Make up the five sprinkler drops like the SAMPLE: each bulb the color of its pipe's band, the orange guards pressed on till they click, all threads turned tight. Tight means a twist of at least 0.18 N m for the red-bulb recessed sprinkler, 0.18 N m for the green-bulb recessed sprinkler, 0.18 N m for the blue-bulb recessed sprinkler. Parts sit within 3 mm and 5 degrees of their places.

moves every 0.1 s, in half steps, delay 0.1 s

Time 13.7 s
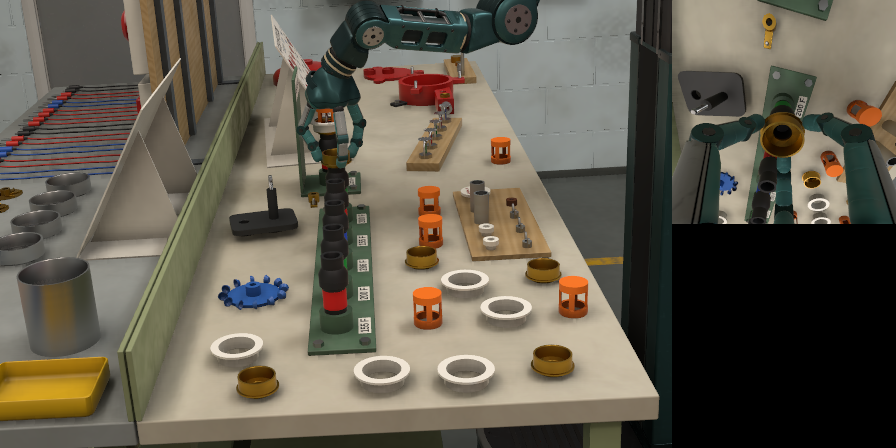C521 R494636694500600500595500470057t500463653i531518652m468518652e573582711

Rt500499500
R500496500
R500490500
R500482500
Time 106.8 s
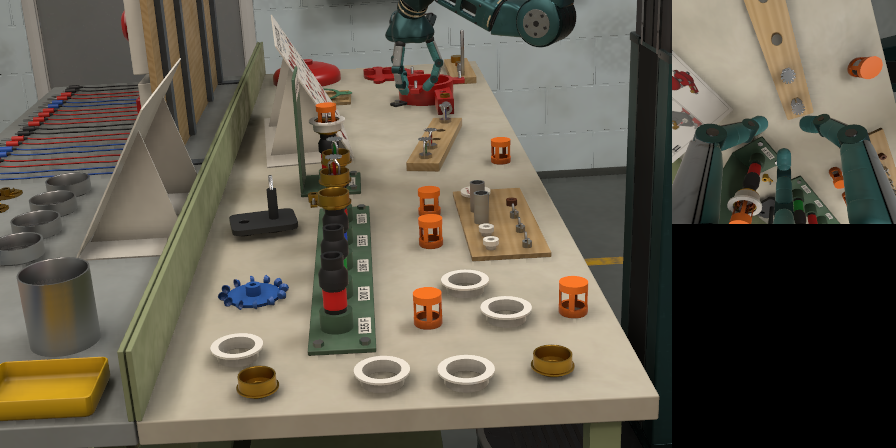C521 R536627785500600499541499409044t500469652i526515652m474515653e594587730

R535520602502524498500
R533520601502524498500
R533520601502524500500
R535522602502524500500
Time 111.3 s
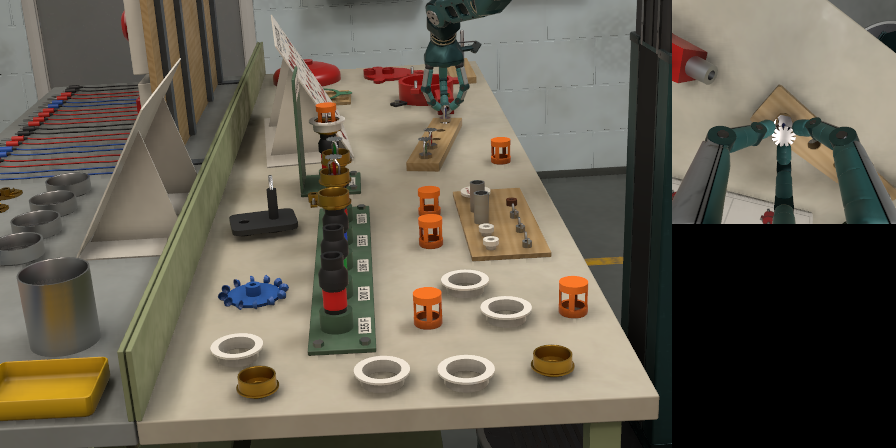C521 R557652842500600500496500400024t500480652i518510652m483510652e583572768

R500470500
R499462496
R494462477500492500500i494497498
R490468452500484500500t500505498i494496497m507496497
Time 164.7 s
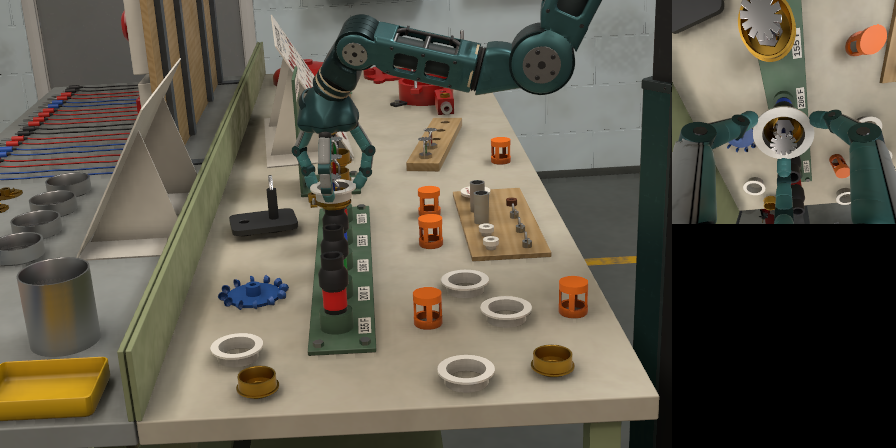C521 R493632639500600500578500438068t500457652i537521653m464521652e571581616

R500510500i494494498m506495499
Ri494494498m506495499
Rt500506499i493494498m506495499
Ri494494499m506495499
Rt500505499i495496499m505496499
Rt500501500i498499500m502499500
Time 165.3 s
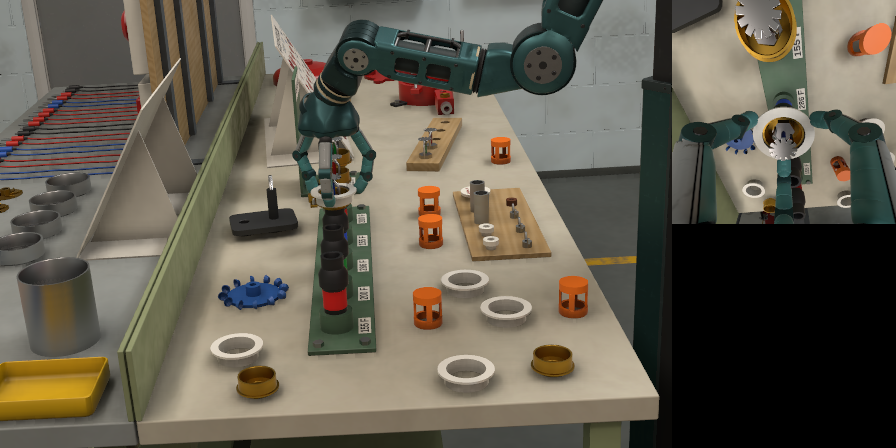C521 R493633639500600500578500437070t500456652i537522652m463521653e571581616

Rt500499500i501500500m499500500
Rt500499500i501501500m499501500
Rt500498500i502501500m498501500
Rt500498500i502501500m498501500
Rt500494500i505503500m495503500
Rt500493500i506504500m493504500
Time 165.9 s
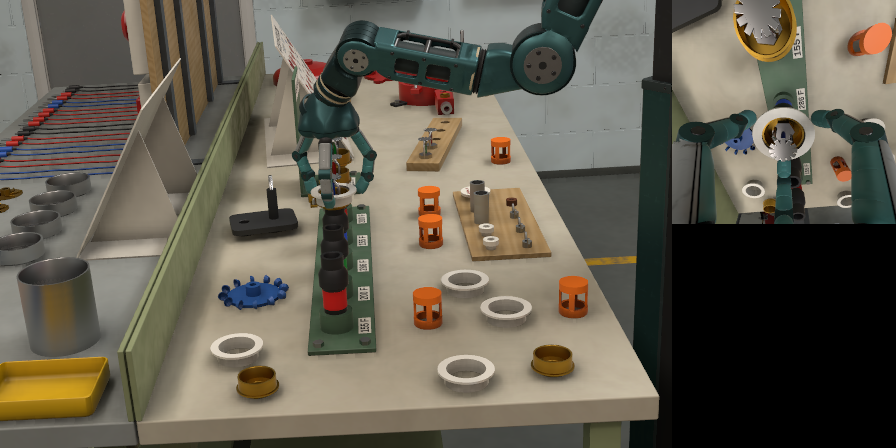C521 R493633639500600500578500437074t500454652i539523652m461522653e572581616

hold
hold
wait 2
R500498500
R500486500
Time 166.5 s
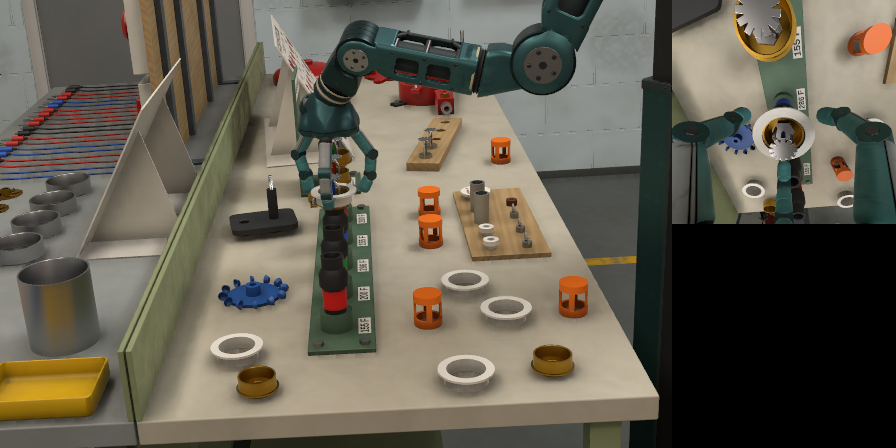C521 R493633639500600500578500437087t500448652i545526652m455526653e572581616

R500470500
R500458500
R498452496
R489460479
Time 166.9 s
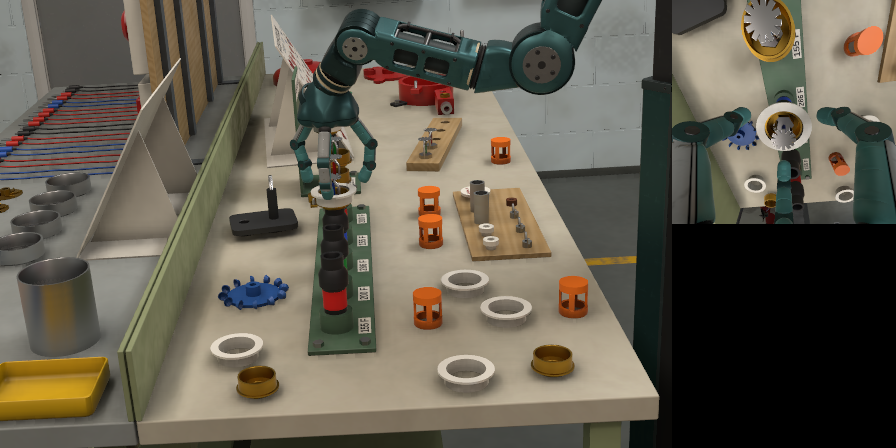C521 R493627639500600500578500437087t500448652i545526652m455526653e571581616

R479470458499496499500
R467470436499494499500
R458464419500492500500
R454460409500492500500
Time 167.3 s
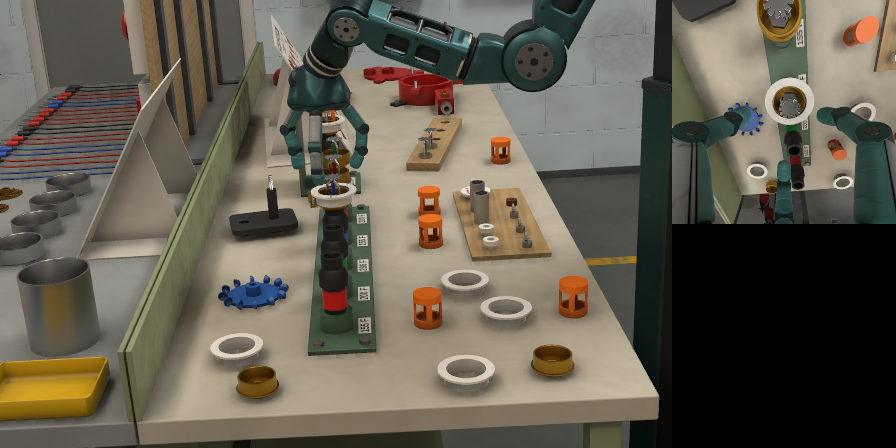C521 R488619629500600500580500440087t500448652i545526652m455526653e564578612

R455460408500492500500
R456460409500492500500
R455460411500492500500
R455460411500492500500
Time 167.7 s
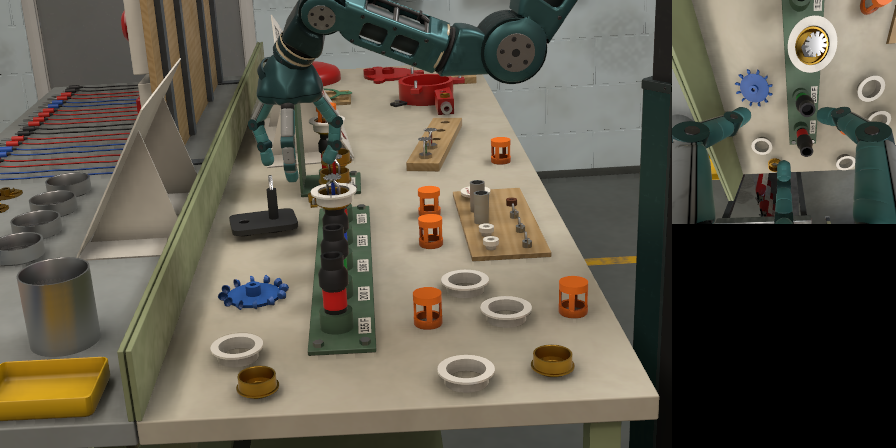C521 R478611609500600500583500445087t500448652i545526652m455526653e554571604

R455460411500492500500
R455460411500492500500
R455460411499492501500
R455458411499492501500
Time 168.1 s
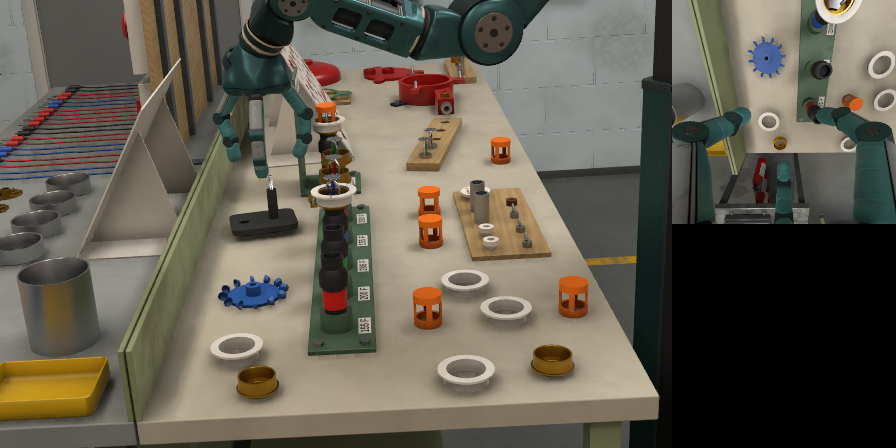C521 R468602590500600501586500450087t500448652i545526652m455526653e544561594

R456460412497492500500
R464466425500494500500
R471474443500496500500
R482482464
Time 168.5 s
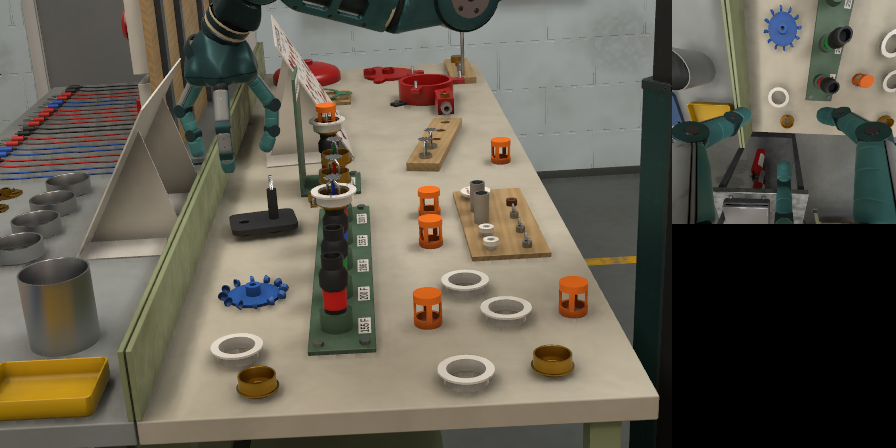C521 R460595573501600501589500454087t500448652i545526652m455526653e536547585

R489490479499498501500
R495496490
R497496494
hold
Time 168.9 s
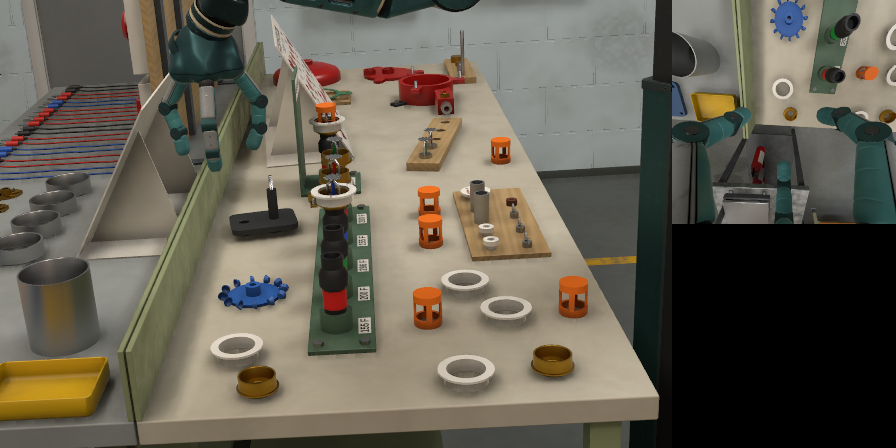C521 R458593569500600500589500455087t500448652i545526652m455526653e535544584

hold
hold
R500504500
R500510500e500510500
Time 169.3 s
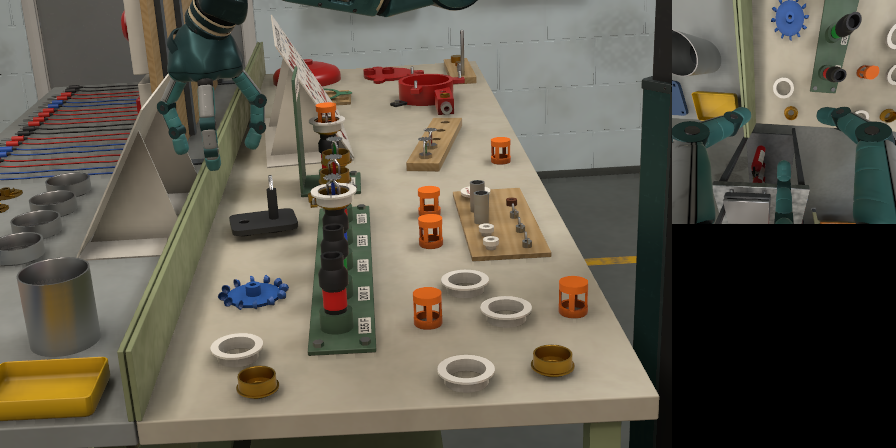C521 R458593569500600500589500455087t500448652i545526652m455526653e535544584

R500520500e500522500
R500530500e500532500
R500540500e500538500
R500550500e501542501
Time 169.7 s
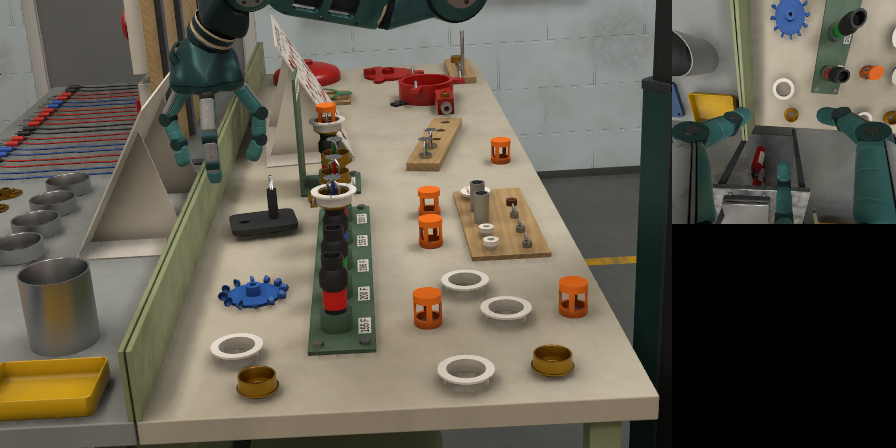C521 R458599569500600500589500455087t500448652i545526652m455526653e535550584

R500552500e501544501
R500544500e500544500
R500544500e500544500
R500542500e500544500
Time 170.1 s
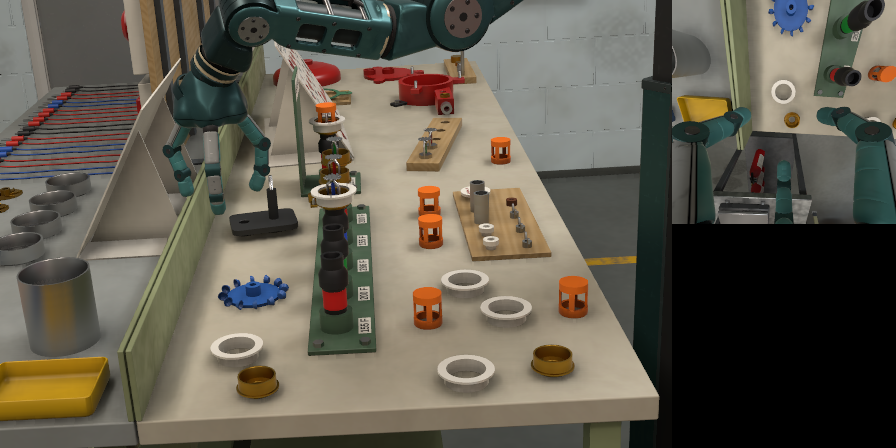C521 R458609569500600500589500455087t500448652i545526652m455526653e535559584

R500544500e500544500
R500544500e500544500
R500542500e500542500
R500542500e500542500
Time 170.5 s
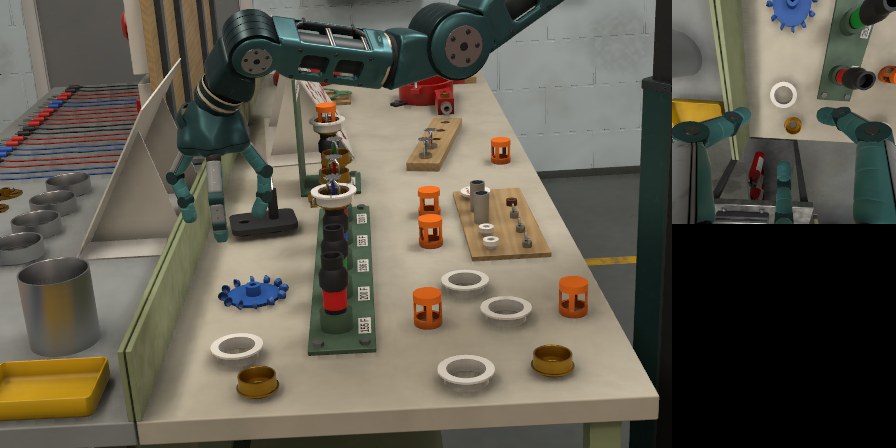C521 R458619569500600500589500455087t500448652i545526652m455526653e535569584

R500540500e500542500
R500540500e500542500
R500542500e500542500
R500542500e500542500
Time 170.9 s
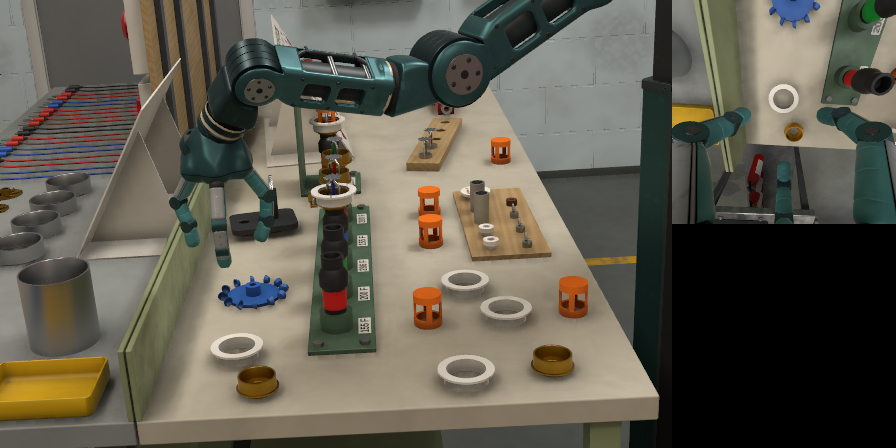C521 R458628569500600500589500455087t500448652i545526652m455526653e535578584

R500542500e500542500
R500542500e500544500
R500544500e500546500
R500544500e500546500
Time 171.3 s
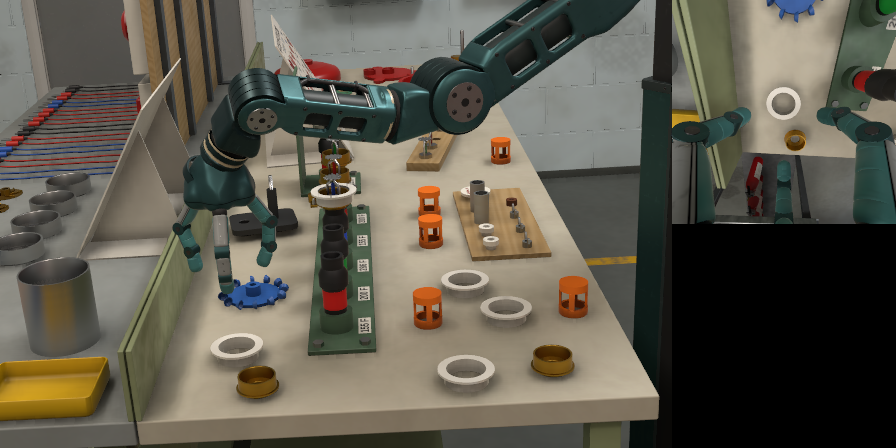C521 R458637569500600500589500455087t500448652i545526652m455526653e535587584

R500544500e500546500
R500538500e500544500
R500530500e500540500
R500518500e500526500
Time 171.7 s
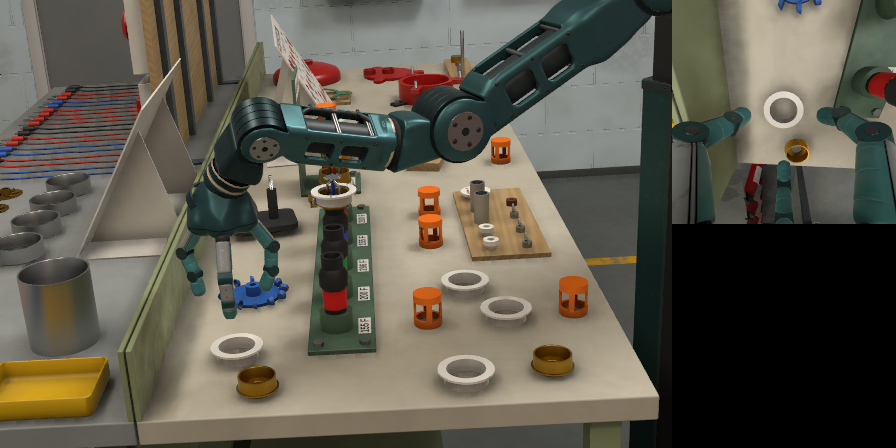C521 R458645569500600500589500455087t500448652i545526652m455526653e535596584

R500508500
hold
hold
hold
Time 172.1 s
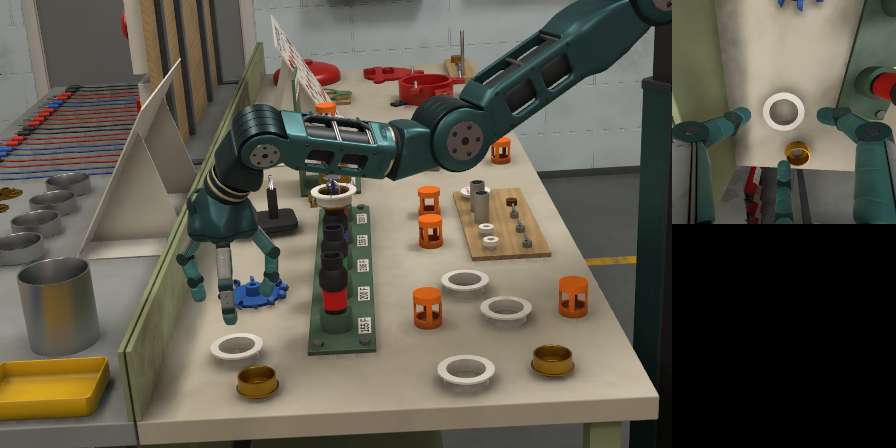C521 R458646569500600500589500455087t500448652i545526652m455526653e535597584

R501516499
R501528499
R503528500500498500500
R500518500
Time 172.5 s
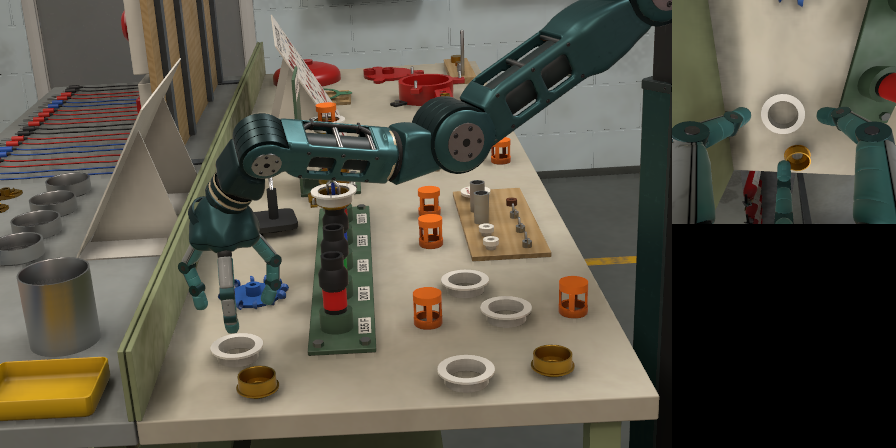C521 R458650569500600500589500455087t500448652i545526652m455526653e535598584

R500510500
R500506500
hold
hold
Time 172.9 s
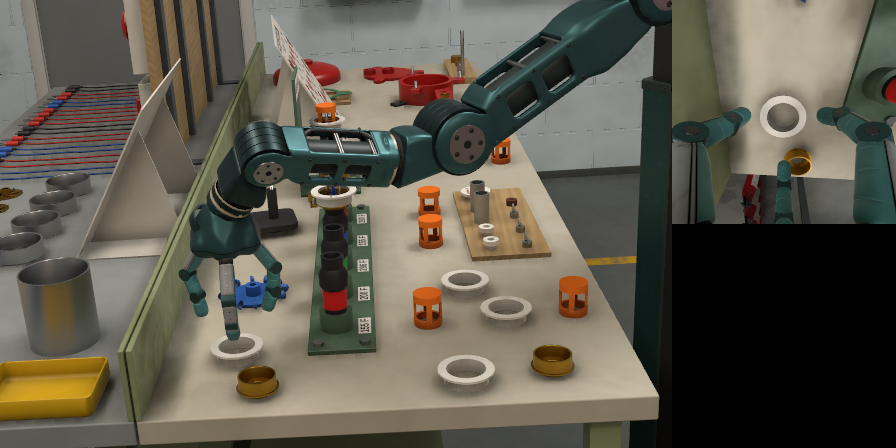C521 R458652569500600500590500456087t500448652i545526652m455526653e535599584

hold
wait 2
R499524501t500501500i499499500m501499500
R497548500t500505500i494497500m506497500
R499556501t500502500i498499500m502499500
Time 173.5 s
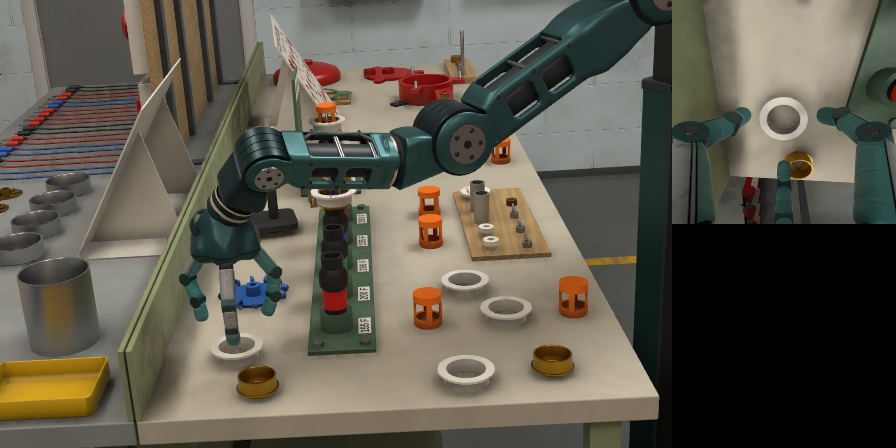C521 R458657569500600500590500456084t500449652i544525652m456525653e535598584

R497548500t500502500i497498500m503498500
R500530500i501500500m500500499
Rt500501500m500500499
Rm499500500
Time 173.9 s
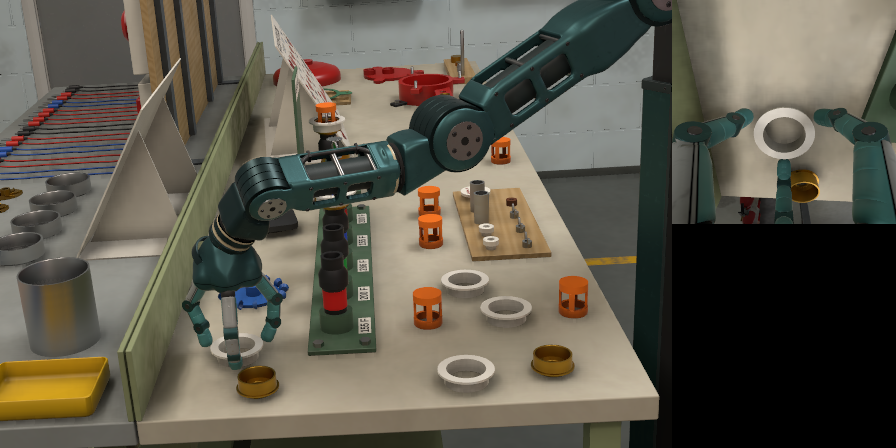C521 R457663569500600500590500456080t500451652i542524652m459524652e535597584

hold
Rt500503500i498499500m502499501
Rt500505500i496498500m504498500
Rt500505500m504498500
Rt500505500i496498500m504497500
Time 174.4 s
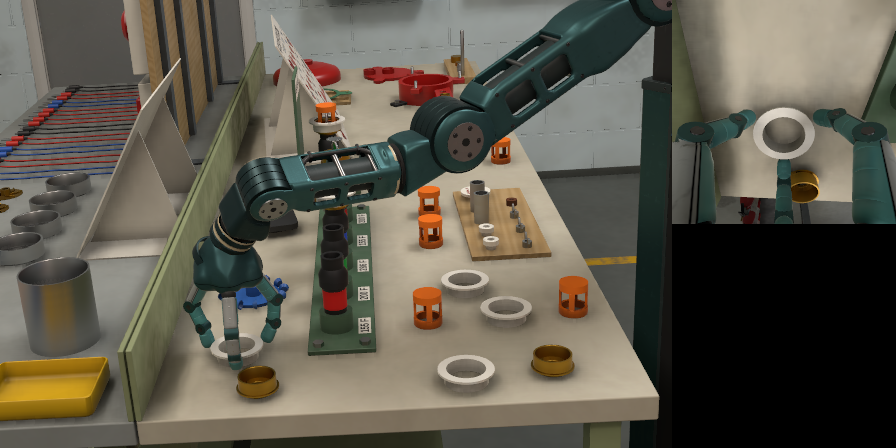C521 R457663569500600500590500456075t500455652i540523652m460523652e535598584

Rt500505500i496498500m504498500
Ri496498500m504498500
Rt500502500
Rt500505499i493496499m508496499
Rm508496498
R500498500
R499496501
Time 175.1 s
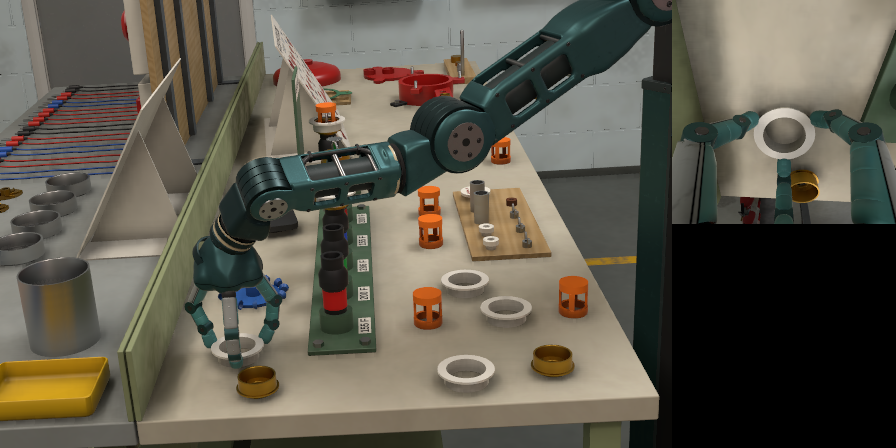C521 R458663569500600500590500456068t500458653i537522653m463521652e535598584

R499490501
R500484503
R509484514
R516484529
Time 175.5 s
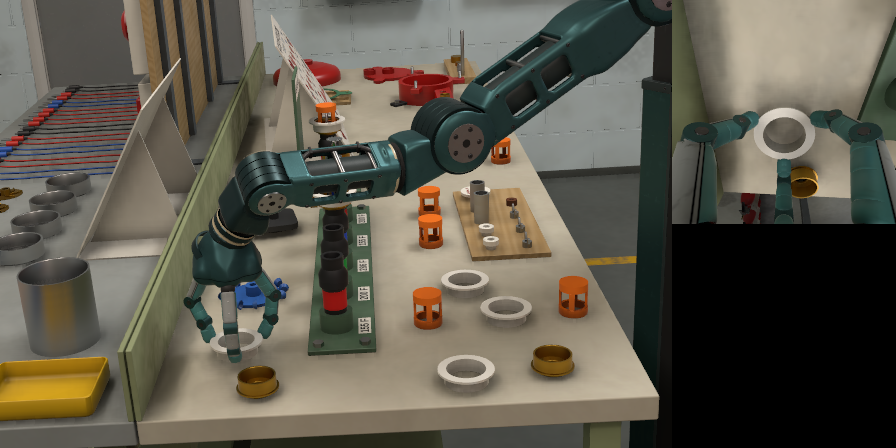C521 R458660570500600500590500456068t500458653i537522653m463521652e536600585

R522482543
R524480547
R527480547
R527480547
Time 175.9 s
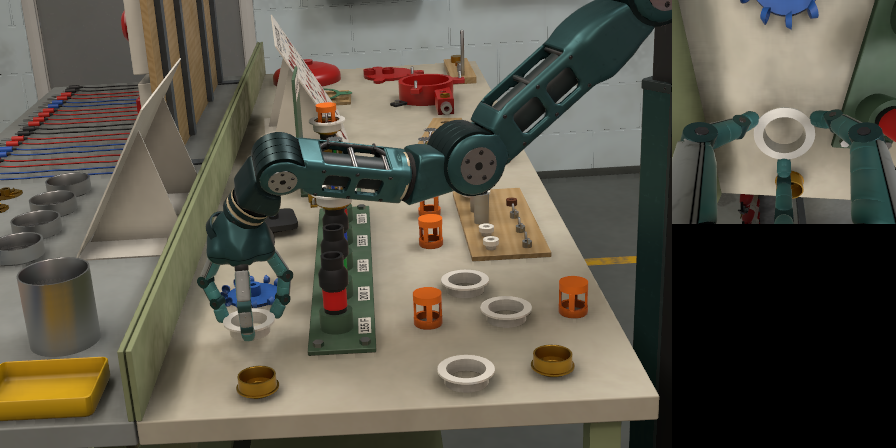C521 R463656579500600500590500456068t500458653i537522653m463521652e541610590

R524482542
R518482536
R508470529501502499500
R498454531501504499500
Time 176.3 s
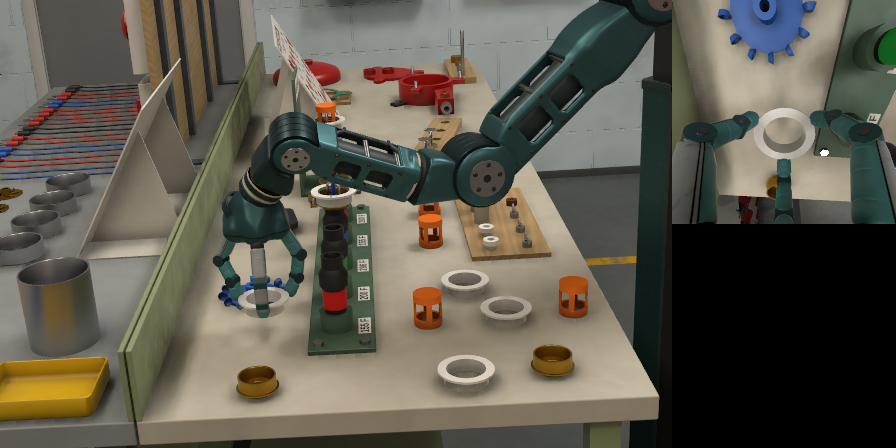C521 R467652587500600500589500455068t500458653i537522653m463521652e544614594

R493442551500508500500
R492436572500512500500
R494440591500514500500
R496448598500516500500
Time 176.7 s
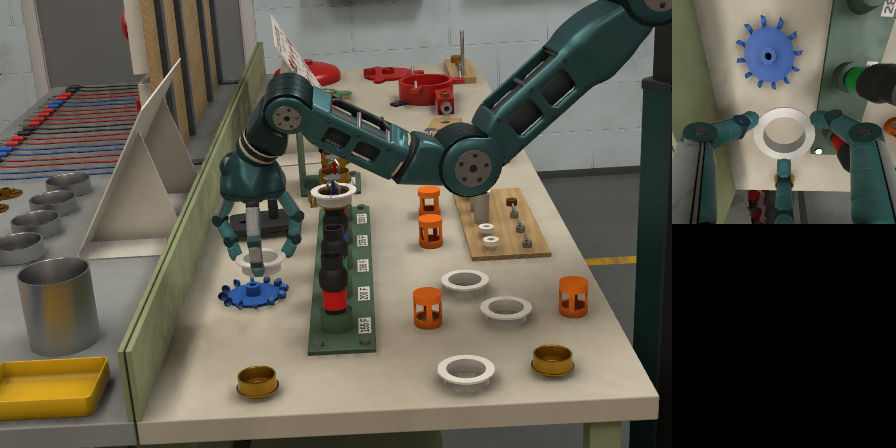C521 R465639601499600500586500449068t500458653i537522653m463521652e540610600

R500454602500516500500
R503456602501516499500
R507460603501516499500
R511464602500516500500
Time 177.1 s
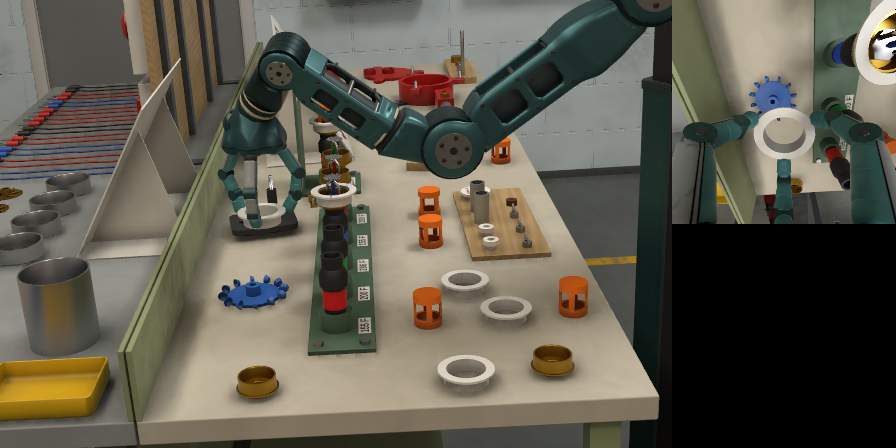C521 R466630623500600500579500439068t500458653i537522653m463521652e536607611

R517464604500516500500
R520466604500516500500
R524470603501516499500
R528470601501516499500
